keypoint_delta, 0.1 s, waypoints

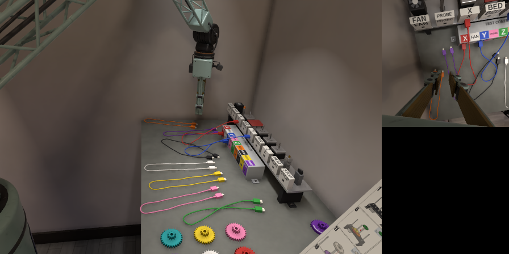R 75 459 1106, 1 100 -1, -13 -1 -99, 26. Base. Camera 573, 3 45 89, 100 -8 0

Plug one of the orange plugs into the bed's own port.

R492506509497499502498500502 B500500500
